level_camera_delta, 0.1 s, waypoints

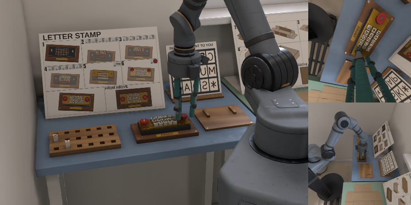R 82 597 1193, -1 100 1, -99 -1 13, 40. Base. Camera 658, -1 43 91, 100 2 0

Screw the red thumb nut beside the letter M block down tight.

R500500500500506500500 B500500500
